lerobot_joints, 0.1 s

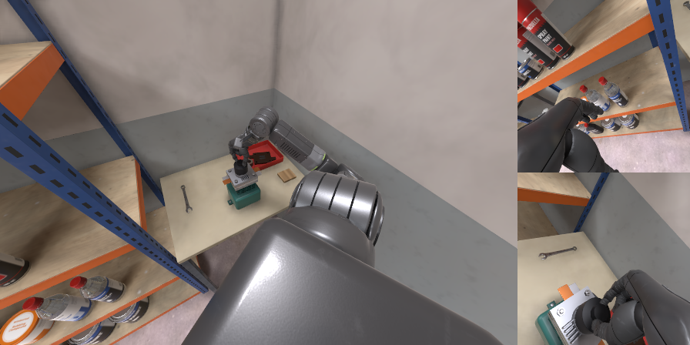R joints -12 51 29 120 55 -85 12, 353 -449 245, -4 3 -100, 100 -7 -5, 10, tips 14 30 124, 15 65 125, 7 44 71, -10 40 63, -21 39 57. L joints -11 6 -3 136 5 -87 3, 328 198 143, 0 0 -100, -100 8 0, 96, tips 15 12 123, 21 -106 124, 4 -106 125, -13 -107 122, -28 -104 102. Torso joints 385. Base. Head -58 47. Camera 30 -69 717, 36 -57 -74, -85 -53 0
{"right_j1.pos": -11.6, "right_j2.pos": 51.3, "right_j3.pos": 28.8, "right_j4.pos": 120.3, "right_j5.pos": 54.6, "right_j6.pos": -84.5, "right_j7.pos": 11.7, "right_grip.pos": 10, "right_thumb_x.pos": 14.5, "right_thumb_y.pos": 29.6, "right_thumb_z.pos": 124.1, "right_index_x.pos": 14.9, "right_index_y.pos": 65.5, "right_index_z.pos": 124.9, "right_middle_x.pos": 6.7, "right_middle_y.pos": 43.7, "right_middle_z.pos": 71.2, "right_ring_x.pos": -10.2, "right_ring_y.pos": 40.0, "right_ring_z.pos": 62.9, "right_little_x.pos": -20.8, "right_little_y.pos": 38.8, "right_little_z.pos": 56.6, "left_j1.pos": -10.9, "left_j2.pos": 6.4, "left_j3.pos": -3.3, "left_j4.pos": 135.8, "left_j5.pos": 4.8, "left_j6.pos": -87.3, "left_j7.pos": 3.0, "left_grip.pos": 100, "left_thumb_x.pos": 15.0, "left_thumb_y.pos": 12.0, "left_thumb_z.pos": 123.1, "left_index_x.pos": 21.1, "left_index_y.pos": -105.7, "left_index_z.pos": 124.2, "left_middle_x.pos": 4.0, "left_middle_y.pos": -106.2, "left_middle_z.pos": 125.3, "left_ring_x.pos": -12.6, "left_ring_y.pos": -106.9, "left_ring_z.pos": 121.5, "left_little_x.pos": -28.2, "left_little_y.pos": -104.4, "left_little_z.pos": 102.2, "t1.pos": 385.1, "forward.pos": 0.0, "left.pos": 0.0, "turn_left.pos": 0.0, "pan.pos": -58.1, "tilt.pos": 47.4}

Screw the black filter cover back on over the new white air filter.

{"right_j1.pos": -4.3, "right_j2.pos": 49.5, "right_j3.pos": 18.3, "right_j4.pos": 126.0, "right_j5.pos": 32.5, "right_j6.pos": -98.6, "right_j7.pos": 44.3, "right_grip.pos": 0, "right_thumb_x.pos": 17.8, "right_thumb_y.pos": 50.9, "right_thumb_z.pos": 116.7, "right_index_x.pos": 18.7, "right_index_y.pos": 44.6, "right_index_z.pos": 117.6, "right_middle_x.pos": 6.7, "right_middle_y.pos": 43.6, "right_middle_z.pos": 68.9, "right_ring_x.pos": -10.2, "right_ring_y.pos": 40.1, "right_ring_z.pos": 60.6, "right_little_x.pos": -20.1, "right_little_y.pos": 39.9, "right_little_z.pos": 54.4, "left_j1.pos": -10.7, "left_j2.pos": 6.4, "left_j3.pos": -3.3, "left_j4.pos": 135.9, "left_j5.pos": 4.8, "left_j6.pos": -87.5, "left_j7.pos": 3.1, "left_grip.pos": 100, "left_thumb_x.pos": 15.0, "left_thumb_y.pos": 12.0, "left_thumb_z.pos": 123.1, "left_index_x.pos": 21.1, "left_index_y.pos": -105.6, "left_index_z.pos": 124.2, "left_middle_x.pos": 4.0, "left_middle_y.pos": -106.2, "left_middle_z.pos": 125.3, "left_ring_x.pos": -12.6, "left_ring_y.pos": -106.9, "left_ring_z.pos": 121.5, "left_little_x.pos": -28.2, "left_little_y.pos": -104.3, "left_little_z.pos": 102.2, "t1.pos": 384.4, "forward.pos": 0.0, "left.pos": -0.2, "turn_left.pos": 0.0, "pan.pos": -58.0, "tilt.pos": 47.4}
